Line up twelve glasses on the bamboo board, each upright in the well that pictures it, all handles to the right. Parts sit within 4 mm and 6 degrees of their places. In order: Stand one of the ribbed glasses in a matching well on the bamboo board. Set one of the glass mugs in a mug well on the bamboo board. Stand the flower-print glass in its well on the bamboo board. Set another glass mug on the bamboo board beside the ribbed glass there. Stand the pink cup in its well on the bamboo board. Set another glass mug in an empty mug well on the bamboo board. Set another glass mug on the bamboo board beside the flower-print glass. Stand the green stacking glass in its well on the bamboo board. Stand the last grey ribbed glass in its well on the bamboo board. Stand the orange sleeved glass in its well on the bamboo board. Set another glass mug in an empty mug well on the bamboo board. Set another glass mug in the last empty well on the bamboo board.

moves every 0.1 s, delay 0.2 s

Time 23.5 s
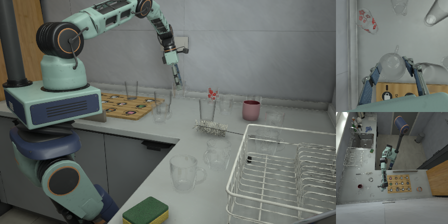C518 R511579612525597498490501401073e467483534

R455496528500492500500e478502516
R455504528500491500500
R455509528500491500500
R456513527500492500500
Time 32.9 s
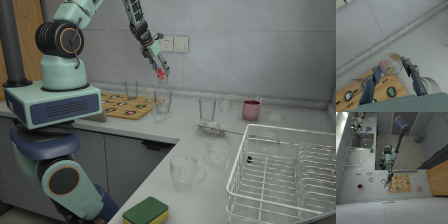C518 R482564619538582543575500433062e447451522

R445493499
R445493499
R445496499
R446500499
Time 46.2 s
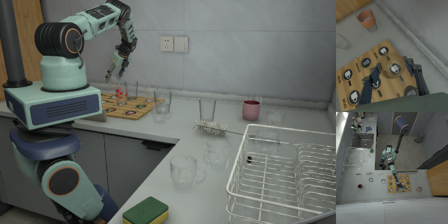C518 R417584658457582538566500575074e446494549

R500522500
R501518500
R500512500
R500507499
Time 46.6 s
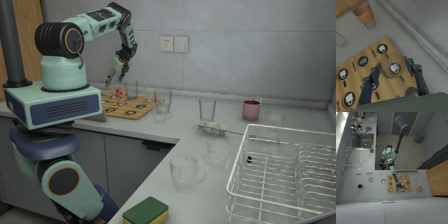C518 R417594657457582538566500575074e447500551

R500504499500500500517
hold
hold
hold
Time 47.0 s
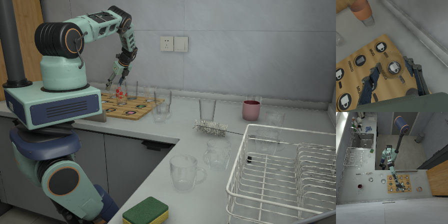C518 R417596657457582538567500575081e447501551

hold
hold
R500489500
R500475500
R502460499
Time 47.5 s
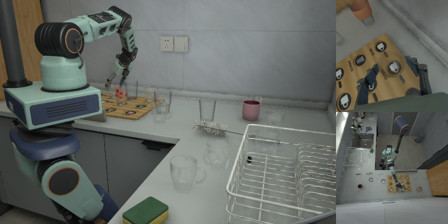C518 R417596657457582538567500575091e447500551

R506455496499502500500
R521461489499506499500
R536473481499511499500
R546486477499514499500
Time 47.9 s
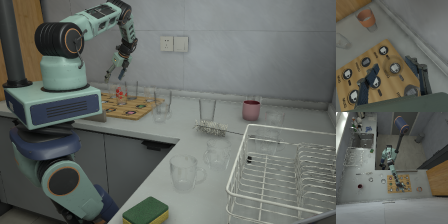C518 R421577655459582540570500572091e448486546

R548494475499514500500
R549499475498514500500
R550500475498515499500
R549500475498515499500
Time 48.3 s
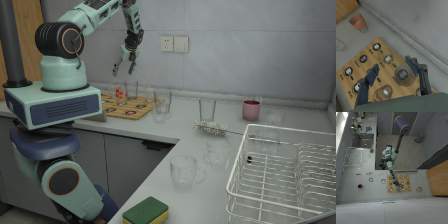C518 R441573644469583546583500555091e457473535

R549500474499515499500
R550500475499514499500
R549500475498514500500
R549500475498515500500
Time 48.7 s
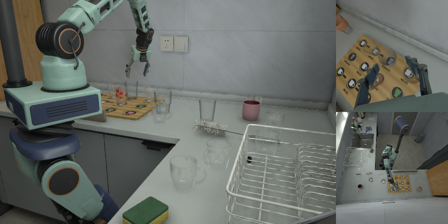C518 R463573633481584551594500535091e462465526

R549500474498515499500
R548499475498515499500
R549499475498515500500e502491490
R549500474498515500500
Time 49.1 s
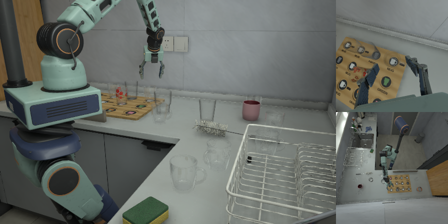C518 R481573623492585552599500516091e465461519

R549500474498515500500
R548500475499514500500
R549500475499514499500
R550500474498515500500
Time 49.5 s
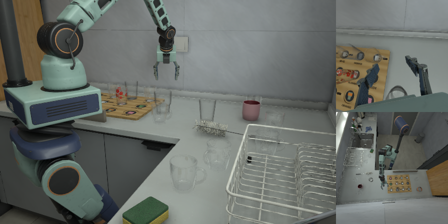C518 R502573612503586550600501494091e468459515

R549499474498515500500
R549500474498515500500
R548500475499515500514
R548501475499515500500
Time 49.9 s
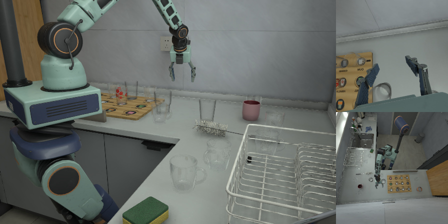C518 R524573600513587547596500472091e470459513

R549500474499515500500
R549501474498515500500
R549504474498515501500
R549505475499515500500
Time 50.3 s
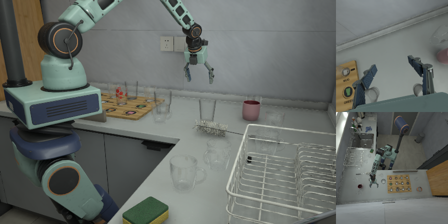C518 R547573588524589540586500449105e474463512

R549506474499515500500
R548505474499515500500
R548505474499515501500
R548505474499515501500
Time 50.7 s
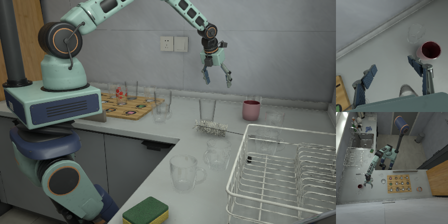C518 R568575576530590532572500431105e480472514

R548507474499515500500
R546510476499514500500
R542514478500512500500
R530516485500509500500
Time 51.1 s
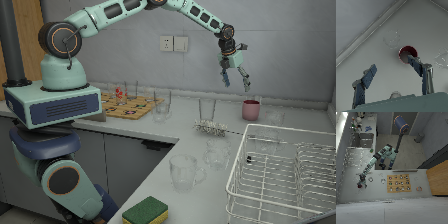C518 R589578565535591524556500417105e488487513

R517515491500505499500
R507509497500502499500
hold
hold
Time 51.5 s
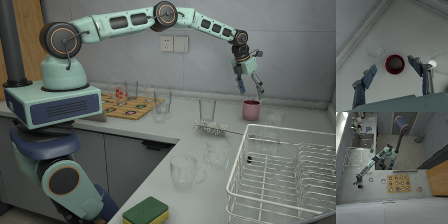C518 R597584560536591520548500412105e493500511

hold
hold
hold
R499509499
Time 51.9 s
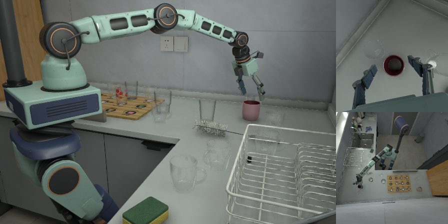C518 R597584560537591520548500412105e493500512

R498518498
R499526499
R500527500
R500524500
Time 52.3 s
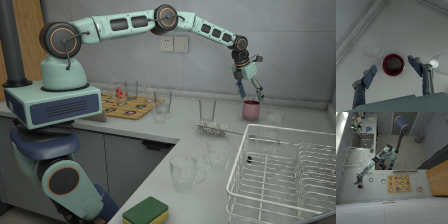C518 R597591560537591520548500412105e494503512

R500516500500500500460
R500508500500500500460
R500502500500500500460
R500500500500500500464
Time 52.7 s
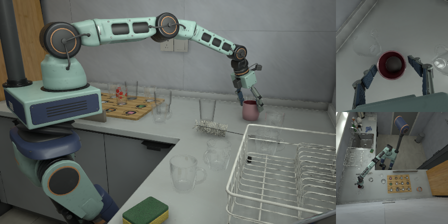C518 R597598560537591520548500412097e494509512

hold
hold
hold
hold
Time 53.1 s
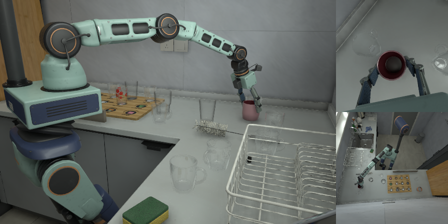C518 R597598560537591520548500412080e494509512

R500489500
R499476500
R493461502
R485454502500501500500
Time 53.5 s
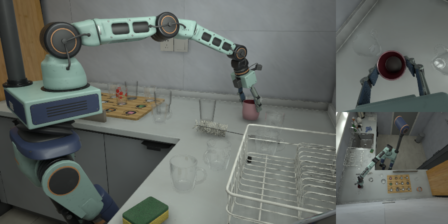C518 R596592560537591520548500412080e494505512

R479451503e479447509
R475453503
R465464505500501500500
R455477506499502500500
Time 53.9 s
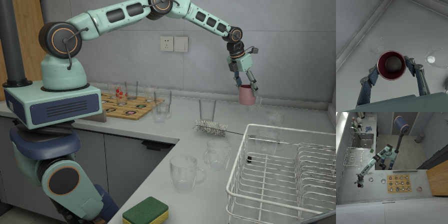C518 R588574561537590520547500412080e486482514

R449488507499502501500
R448494507499502501500
R448497506500502501500
R446497507500502501500
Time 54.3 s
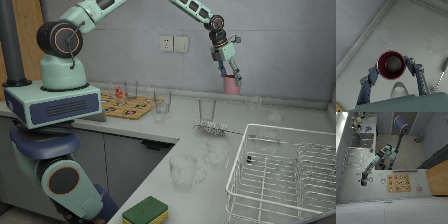C518 R565568564538590519544500410080e470464518

R447497508
R447498508499502501500
R447498507
R447498507500502500500
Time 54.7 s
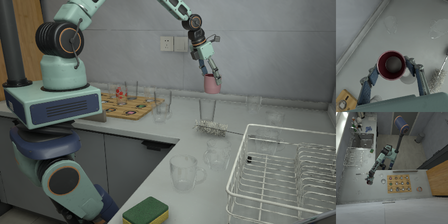C518 R545567567538591518542500409080e455453520

R447497507500502500500
R446498507499502501500
R447498507499502501500
R447499508
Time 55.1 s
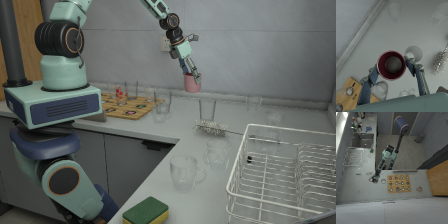C518 R519566571539591517539500408080e438446521

R447499508500502500500
R448499507
R447499507499502501500
R447499507499502501500
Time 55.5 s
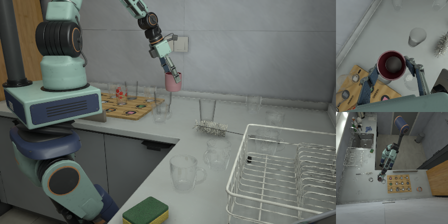C518 R499565574540590516537500407080e420443522

R447499508500502500500
R446500507500502500500
R446501507
R448503507500501500500e460507494
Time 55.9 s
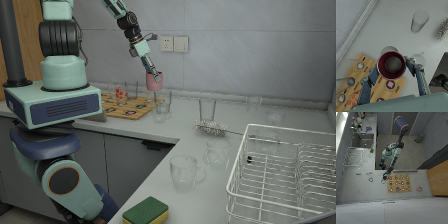C518 R476565577540591515534500406080e402443520

R450510507500502500500
R453519506
R470532504
R488540501500500501500
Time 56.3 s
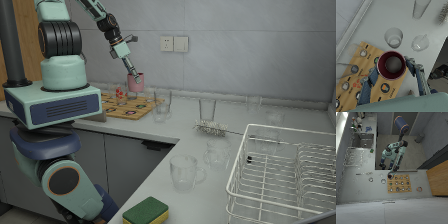C518 R455569580541590514532500405080e386448519

R498536500
R499524500
R499510500
hold
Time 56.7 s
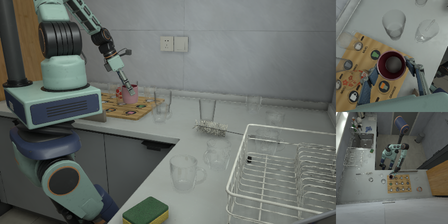C518 R451584581540591514532500405080e385455527

hold
hold
R500508499
R501516499500501500500
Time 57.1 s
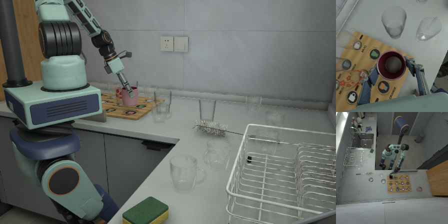C518 R451585581540591514532500405080e385455527

R501520500
R500520500
R500516500
R500511500
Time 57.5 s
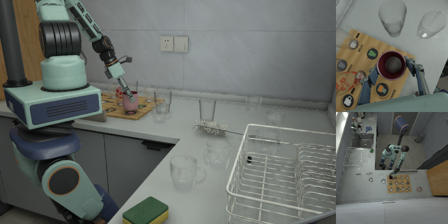C518 R452593581540591513531500405080e385460532

R500505500
R499503500500500500516
R500503500
hold
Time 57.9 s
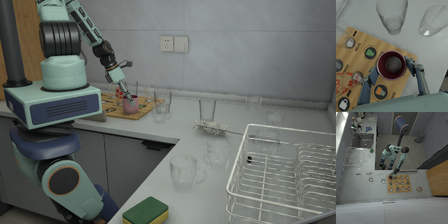C518 R451596581540591513531500405083e386462534

R500500500
hold
hold
hold
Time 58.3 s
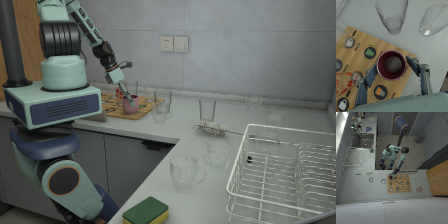C518 R452596581540591513531500405096e386462534

R500488500
R501475500
R502461499
R508455496
R523462488499502502500
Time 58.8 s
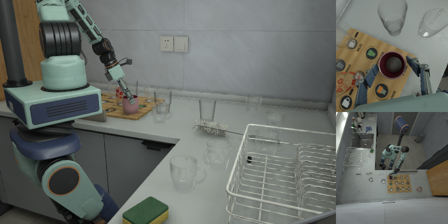C518 R452589581540591514531500405096e385456529

R539475481498503503500
R548488476498503503500
R549494473499503503500
R548497471499504504500
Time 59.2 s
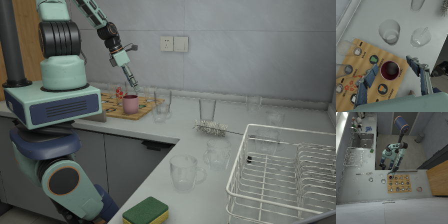C518 R466575573537592511528500404096e397446523

R546499470499504504500
R544499467499504504500
R544499465499504504500
R542499463499504504500
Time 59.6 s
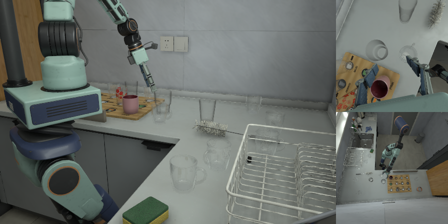C518 R486574560532595508523500403096e417442520

R541499462499504504500
R538498460499504504500
R537498458499504504500
R534499457499504504500
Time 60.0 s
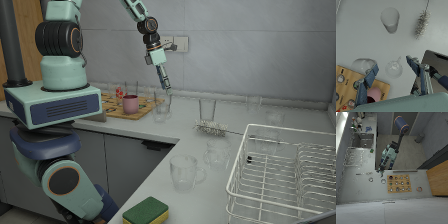C518 R501573545526596505518500402096e433440514

R533499455499504504500
R531499453499504504500
R528499452499504504504e523502486
R526499451499504503500
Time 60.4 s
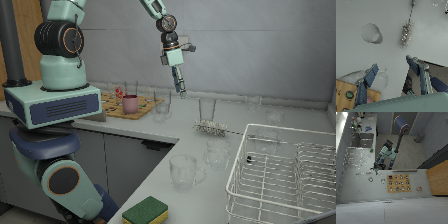C518 R516573526520598503512500401096e446440506

R524499450499504503500
R521500449500504504500
R519501447500504504500
R518503447499504504500
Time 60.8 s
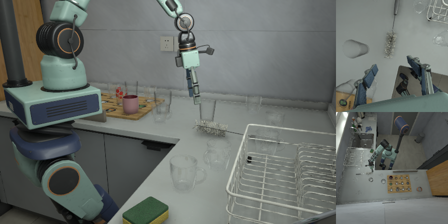C518 R526572505515599501506500400100e456441498

R515505447499504504500
R513506447499504503500
R511507446500504503500
R510506446500503504500
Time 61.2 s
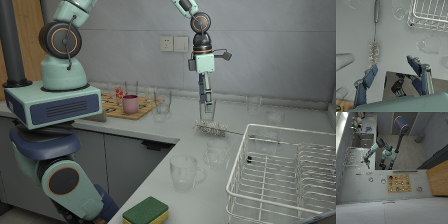C518 R533574482508600500500500400100e466444490

R509507446499503504500
R507510448499503503500
R504514452500503502500e521515482
R502516465500502502500e517514487
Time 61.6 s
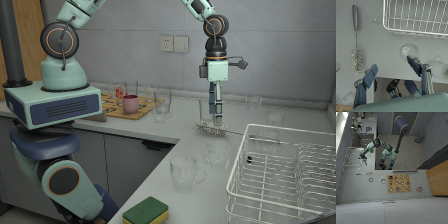C518 R537577459502600500496500400100e475449480

R501515481
R501509493499501500500
hold
hold
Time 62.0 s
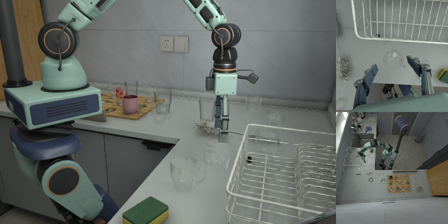C518 R538584445500600500493500400100e481454476

hold
R498508500
R497518500
R498526500
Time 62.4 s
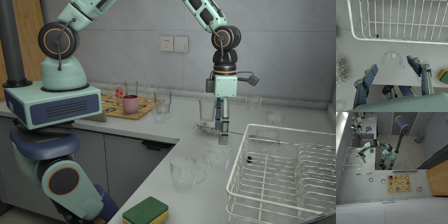C518 R538584445500600500493500400100e481454476

R500528501
R500523501
R500515500500500500460
R500507500500500500460
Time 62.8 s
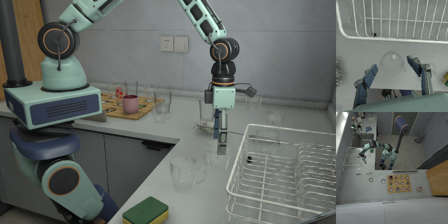C518 R537596446500600500493500400100e486460475

R500502500500500500460
R500500500500500499465
hold
R499500500500500500500
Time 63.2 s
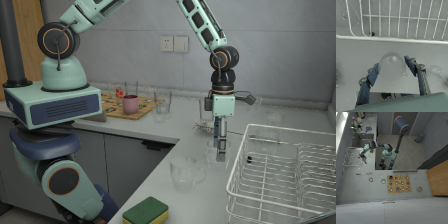C518 R537597446500600500493500400074e487461474

hold
hold
R500489500
R499477502
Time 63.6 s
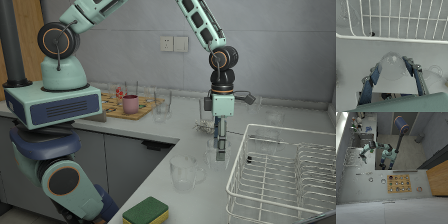C518 R537597446500600500493500400073e487461474

R496469514500496500500
R490469530500491500500
R485476542500488500500
R483484547500487500500
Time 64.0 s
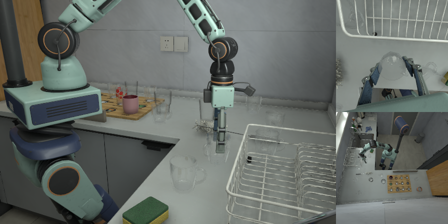C518 R536588450500600500497500400073e480453478

R481489549500486501500
R480489550500486501500
R479489549500486501500
R478489549501485500500
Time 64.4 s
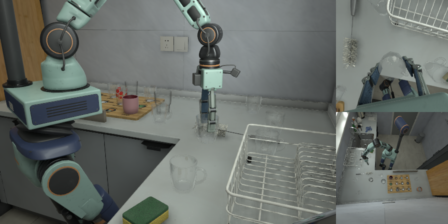C518 R527581473500600499519499402073e469445486

R477490549501485500500e476489516
R475490548500485501500
R474491547500485501500
R473491546500486500500
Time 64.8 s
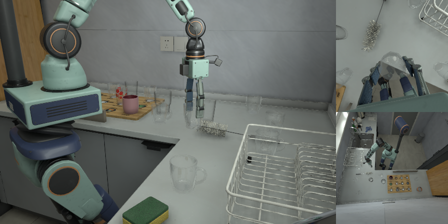C518 R519577491501600500538500408073e459440493

R472491545501485500500
R471490546501485501500
R470493544500485501500
R469496544500485500500
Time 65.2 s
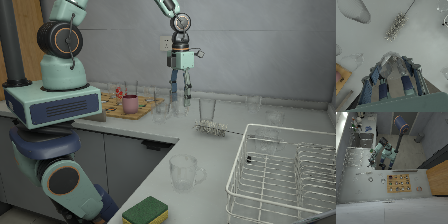C518 R507573512501600500558499419073e449437497

R467497544500484500500
R466497543501484501500
R465497542501484501500
R464498541500484500500
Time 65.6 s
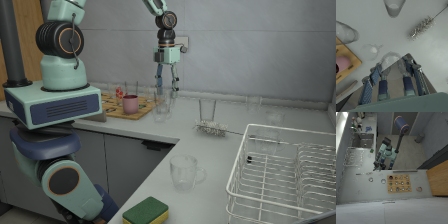C518 R494571531500600499575499434073e442436501

R463498540500485500500
R461498539501485501500
R461497537501484501500
R460498536500484500500
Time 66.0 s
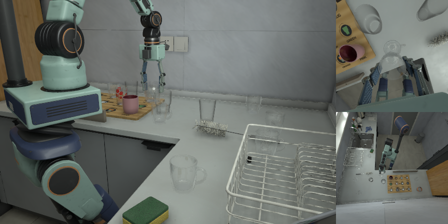C518 R478571548500600499588499453073e436436505

R459499535500484500500
R458499535501485500500
R458499533501485501500e485505514
R456499533500484501500
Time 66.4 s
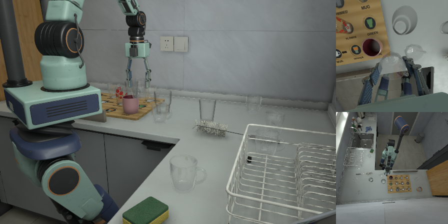C518 R458570566501600500598499479073e431438511

R455499531500484500500
R455500529501485500500
R454499528501485501500
R454499528500485501500
